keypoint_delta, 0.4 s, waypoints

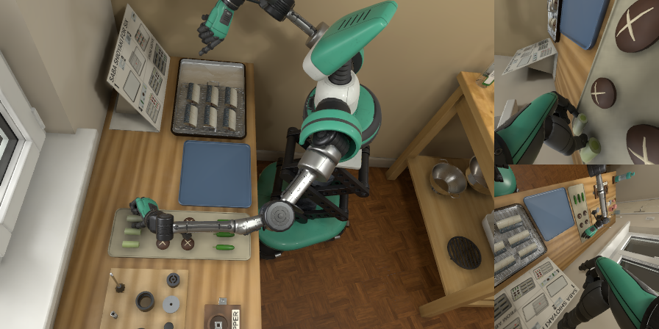R -43 771 967, -64 69 35, -1 44 -90, 72, tips 15 -12 123, 15 105 124, 6 43 74, -10 40 66, -21 40 59. L -228 1170 510, -65 76 -4, 1 -5 -100, 22, tips 15 -22 124, 16 -73 126, 7 -44 74, -10 -40 66, -22 -39 59. Base. Camera 1191, 10 84 54, 99 -12 0

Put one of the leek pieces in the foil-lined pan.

R500500500500498504500502496t500500500i500501500m500500499r500500500l500500500 L500500500500500521500498479t500486500i501515499m500500500r500500500l500500500 B500500500
